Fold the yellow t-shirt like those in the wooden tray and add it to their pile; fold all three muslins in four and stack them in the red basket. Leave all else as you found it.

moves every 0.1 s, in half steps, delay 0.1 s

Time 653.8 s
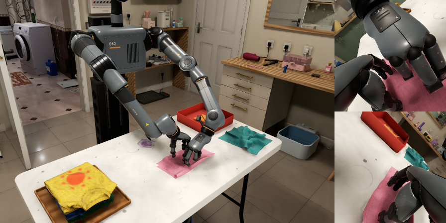C525 R523670506506600495573499568062t517507623i527586625m506586625r487540566e437569507 L536671492498600502573500569062t517492623i527414625m506414624r487460567e533584579

R500506500500500500500 L500506500
R500508500 L498508500
R500510500 L500508500
R500510500 L500510500
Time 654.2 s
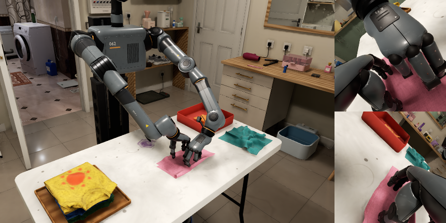C525 R523671506506600496573499569062t517507623i527586625m506586625r487540566e437571508 L537672493498600502573500569062t517492623i527414625m506414624r487460567e532586579

R500510500 L500510500
R498508500 L498508500
R498506500t500502500i500498500m500499500 L500506500t500499500i500502500m500501500
Rt501507500i500497500m500497500
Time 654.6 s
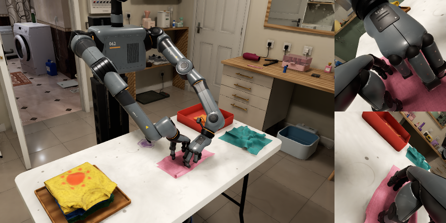C525 R523673506506600496573499568063t517507623i527586625m506586625r487540566e437573508 L537674493498600502573500569061t517492623i527414625m506415624r487460567e529589578

Rt501515500i500493500m500493499r500500497 Lt500497500m500503501
Rt502523498i499489499m500489498 Lt500494500m500502500
Rt502522497i499489499m500489498r500500497 Lt501486500i500505500m500505500r500500497
Rt501515497i499491499m500491499r500500497 L502506502t501479498i499510500m500509499
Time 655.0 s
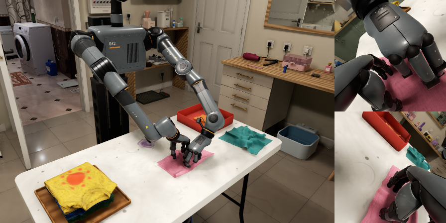C525 R522673506506600496573499568045t517519623i527580625m506579624r487540564e437573509 L537674492497600502573500569058t517490623i527416625m506416624r487460567e528589578

Rt500506499i500494500 Lt501478497i499511499m500510499r500500497
Rt499497501i500498500m500499501r500500499 Lt501482496i499511498m500511498r500500497
R498506498500500500500t499490502i500502500m500503501r500500503 Lt501491498i499508499m500507499
Rt499485503i500505501m500506502r500500505 Lt500501500i500503500m500502500r500500499
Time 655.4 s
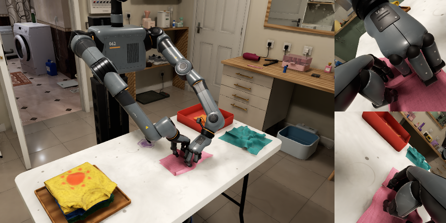C525 R523673506506600496573498568023t518532621i526572624m506571623r487540562e437573509 L537674492497600502573500569025t518468621i526427624m506427623r487460563e528589578

Rt499488502i500503501m500504501 Lt499511503i500498501m500497502r500500503
R500506500500500500500t500489502i500502501 Lt499516503i500495501m500495502r500500505
Rt500493501i500499500m500498500 Lt499511503i500497501m500497502
Ri500498500 Lt499507501i500497501
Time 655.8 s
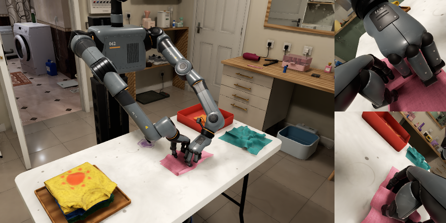C525 R523673506506600496573498568038t516521623i526575625m506575625r487540566e437573508 L537674493497600502573500569029t517474623i526428624m506428624r487460565e528589578

Rt500499500i500497500 Lt500502501i500501501m500501501
Rt501505500m500499500 Lt500501500i500502500
Rt501514498i500495499m500495499r500500498 Lt500498500i500503499m500502500
Rt502521495i499491498m500491497r500500497 Lt500494499i500504499
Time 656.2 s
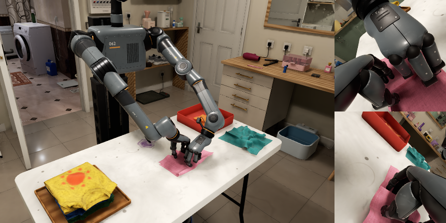C525 R523673506506600496573498568037t516520623i526573625m506573625r487540566e437573509 L537674492498600502573500569035t517479624i526427625m506428625r487460567e528589578

Rt502521494i499490498m500490497 Lt501487498i499507499m500505499r500500497
R500504500t502514496i499492499m500492498r500500497 Lt502480495i499509498m500508497
Ri500495499r500500497 L500506502500500502500t502481495i499509498m500509497r500500497
Rt501505499i500495499m500496499 Lt501487496i499507498m500507498r500500497
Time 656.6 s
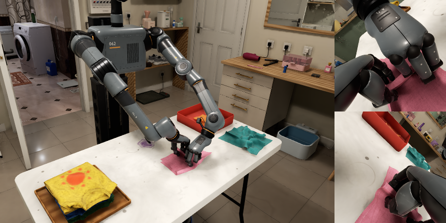C525 R523673506506600496573498568006t518542619i525564623m506563622r487540563e437573508 L537674492498600502573500569017t518467622i525434624m506433623r487459565e528589578

R498502500502500500500t500505499m500496499r500500497 Li500506499m500506499r500500497
Ri500496500m500496500 L500502500t500492498r500500497
Rt501506499i500495500m500495500r500501497 Li500505499m500506499r500500497
R500504500500500498500t501507498i500495499 Lt501492498i500506499
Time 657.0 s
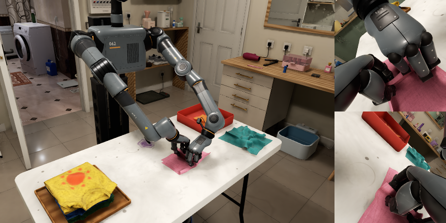C525 R522673506506600497573497568003t518543619i525561623m506562622r487541560e437573508 L537674493497600502573501569005t518460620i525439623m506437623r487459561e527590578

R500504500t501508498i500494499m500494499r500501498 L500502500498500500500t501491497i499507499m500507498r500499497
Ri500494498r500501498
Rt501509497m500494498 Lt501490497i499508498m500507498
R498504500t502510497i499493498m500493498r500501499 Lt501490497r500499499
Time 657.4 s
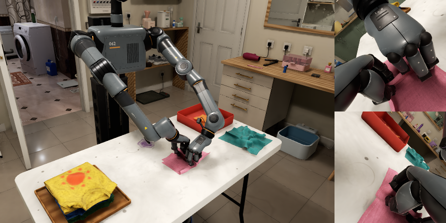C525 R523673506508600497573497568002t517542620i525560624m506560623r487542557e437574508 L537674493497600501573502569004t517459620i525439624m506438623r487459558e529589579

Rt502510496 Lt502489496m500508497
Rt502511496 L502504500500500502500i499509497r500499499
R498506500502500500500i499492498m500492497 Lm500508497
Lt502489496
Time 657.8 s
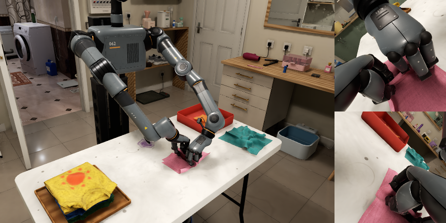C525 R523673506508600497573496568001t517543621i525560624m506560623r486543556e436573508 L537674493496600501573503569002t517459620i525440624m506440623r486457557e528590578

hold
Rt502512495m500491497 Lm500507497
Ri499492497
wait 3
Rt502513495
Li499509497
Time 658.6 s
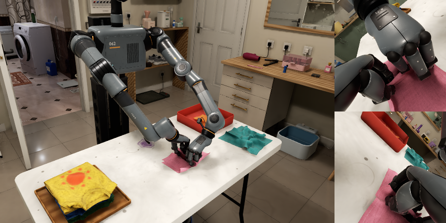C525 R523673506508600498573496568001t517542621i525559624m506560624r486543556e436574508 L537674493496600501573503569001t517458620i525440624m506441623r486457556e527591578

Lt502489496
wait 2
R498502500 L500500500
R498498500 L500496500
R498494500 L502492500
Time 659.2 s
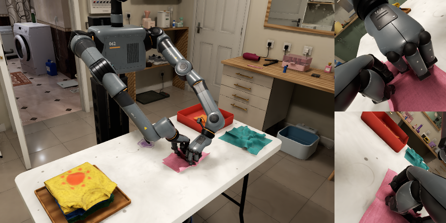C525 R523673506508600498573496568000t517542621i525559624m506560624r486543556e436574508 L537674493496600501573502569000t517458620i525441624m506442623r486457556e528590578

R498488500 L500486500
R500486500498500502500 L500482500i499509497
R500484502 L500482500m500506498
R500484502 L500484500
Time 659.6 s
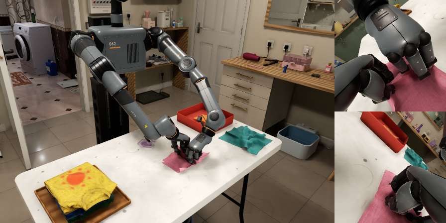C525 R523670506507600497573497568000t517542621i525559624m506559624r486543556e436571507 L537671493496600501573502569000t516457620i525441624m506442623r486457556e532586580

R500482498 L500482500
R498480500 L500480500500500498500t502488496
R498478502498500502500 L500478500i499509497
R500474504 L498474500m500506497
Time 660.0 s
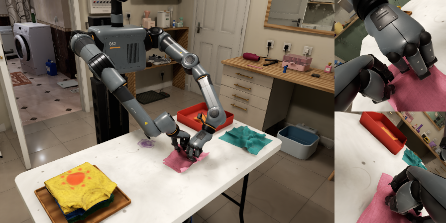C525 R522666506507600497573497568000t517542621i525559624m506559624r486543556e435567506 L537667493497600501573501569000t516458621i525441624m506443623r486457556e536581581

R500474504 L498472500i499510497
R500472502498500500500 L498470502502500500500m500507497
R500470502 L498468502
R500466502 L496468502t503487495i499511497
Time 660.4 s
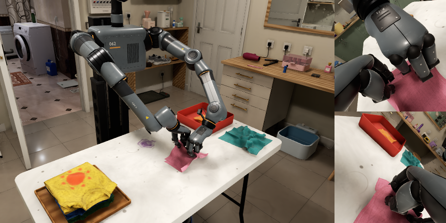C525 R523660506506600495573499568000t517542621i525559624m506559624r486543556e435562505 L536661493497600502573501569000t516458621i525441624m506443623r486457556e540576582

R498468504 L496466502
R498468506498500500500 L498466502
R498468504 L496466502i499511496m500507497
R496466504 L496466504e512464504
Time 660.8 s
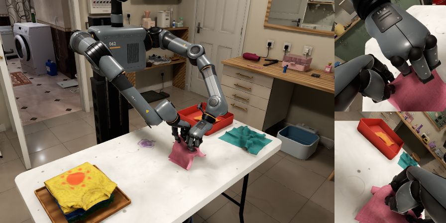C525 R522653507506600494573500568000t517542621i525559624m506559624r486543556e434555504 L536654493497600502573501569000t516458621i525441625m506443623r486457556e543570584

R494466506 L494464506
R492464508 L492464508t503486495m500507497
R490464512 L492462510
R490464512498500500500 L490464512
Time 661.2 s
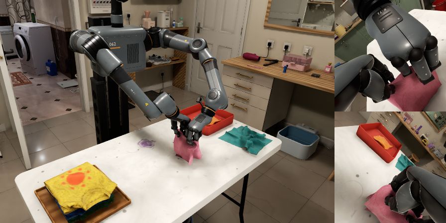C525 R521646509506600494573500568000t517542621i525559624m506559624r486543556e432548503 L534646494497600502573501569000t516458621i525441625m506443624r486457556e546562586

R488464514 L488464512m500508496
R488466514 L488466514502500500500i499512496
R486470514 L488468514t503485494
R486472514 L488472514
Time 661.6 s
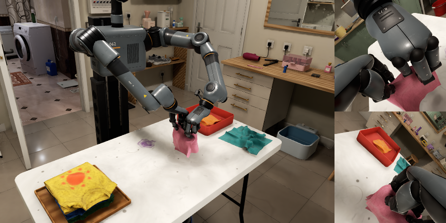C525 R519639511507600493573500568000t517542621i525559624m506559624r486543556e429541502 L532639497497600502573500569000t516458622i525441625m506443624r486457556e548555589

R486474514 L488474514
R486476514 L486476514
R486476516500500500500 L486476516
R486476516 L484476516
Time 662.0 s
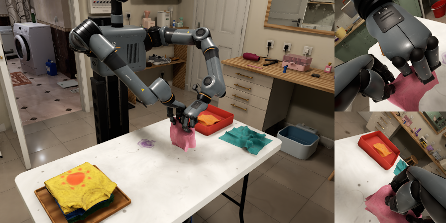C525 R516633514507600493573500568000t517542621i525559624m506559624r486543556e426535502 L529633500497600502573500569000t516458622i525441625m506443624r486457556e550549592

R484478518 L484476516
R482480518 L484480518
R482482518 L484482518
R482482520 L482484520
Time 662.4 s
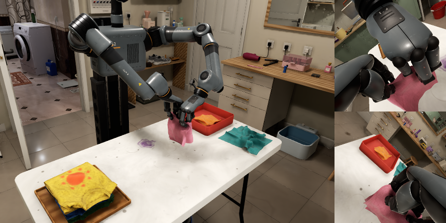C525 R512628518507599492573500568000t517542621i525559624m506559624r486543556e422530503 L526629504497600502573500569000t516458622i525441625m506443624r486457556e551544596

R484484520 L482484518
R490490512 L490490512
hold
hold
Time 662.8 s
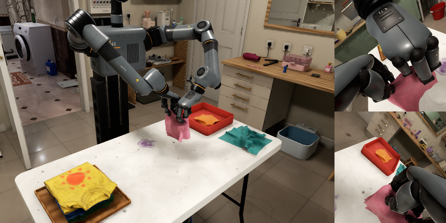C525 R509626521507599492573500568000t517542621i525559624m506559624r486543556e419526503 L523626507497600502573500569000t516458622i525441625m506443624r486457556e552541599

hold
hold
hold
hold
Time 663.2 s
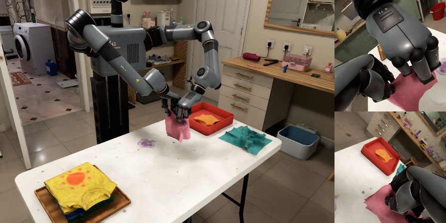C525 R509626521507600493573500568000t517542621i525559624m506559624r486543556e419526503 L523626507497600502573500569000t516458622i525441625m506443624r486457556e552541599

hold
hold
hold
hold
hold
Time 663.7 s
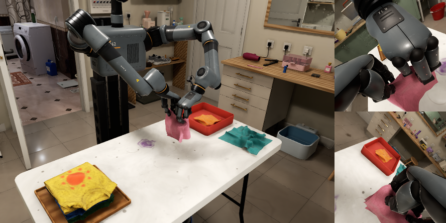C525 R509626521507600493573500568000t517542621i525559624m506559624r486543556e419526503 L523626507497600502573500569000t516458622i525441625m506443624r486457556e552541599

B500500501
B500500509
B500500523
L502500502 B500500539
R504500504 B500500552
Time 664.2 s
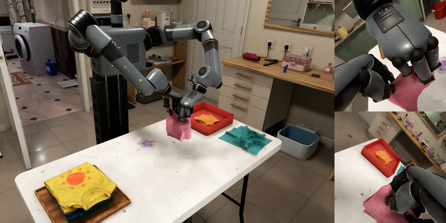C525 R513626524507600493570500571000t517542621i525559624m506559624r486543556e422526503 L527626510497600503570500571000t516458622i525441625m506443624r486457556e552541602

R504500506 B500500562
L502500504 B500500569
B500500573
L500498502 B500500575
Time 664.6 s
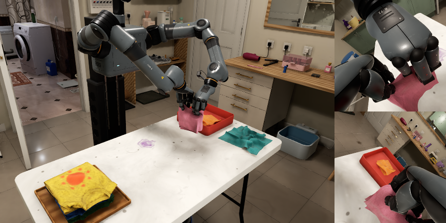C525 R529626542508600494556500583000t517542621i525559624m506559624r486543556e442526503 L545626531497600502555500583000t516458622i525442625m506443624r486457556e553541624

B500500572
B500500567
B500500558
B500500547
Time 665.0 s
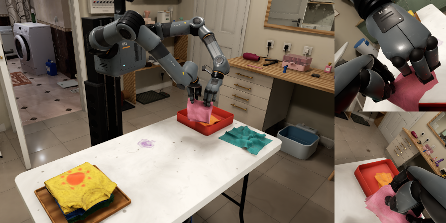C525 R542626565509600496537500593000t517542621i525559624m506559624r486543556e466526509 L560626558496600501537500593000t516458622i525442625m506443624r486457556e548541650

L498500496 B500500533
B500500518
R498500496
L498500496
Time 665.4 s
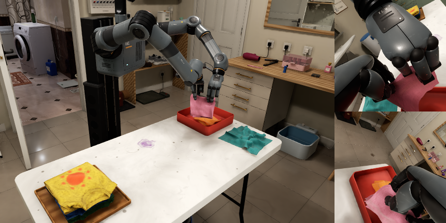C525 R546626575509600497529500596000t518542621i525559624m506559624r486543556e477526514 L565626569496600500529501596000t516458622i525442625m506443624r486457556e544541663

R498500496
L500498498
hold
hold
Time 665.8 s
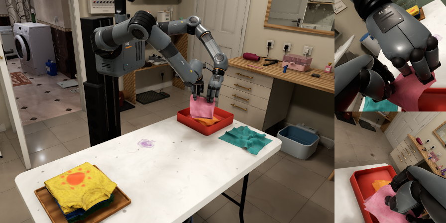C525 R546626574509600497529500596000t518542621i525559624m506559624r486543556e477526513 L564626568496600501529500596000t516458622i525442625m506443624r486457556e544541662

hold
L500500500
hold
hold
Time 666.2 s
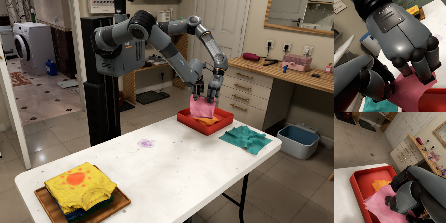C525 R546626574509600497529500596000t518542621i525559624m506559624r486543556e477526513 L564626568496600501529500596000t516458622i525442625m506443624r486457556e544541662

hold
hold
hold
hold
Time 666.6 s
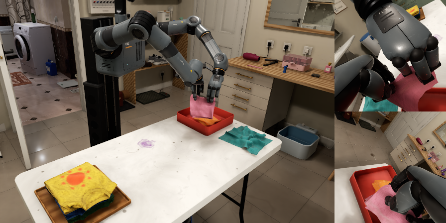C525 R546626574509600497529500596000t518542621i525559624m506559624r486543556e477526513 L565626568496600501529500596000t516458622i525442625m506443624r486457556e544541662

hold
hold
hold
hold
hold
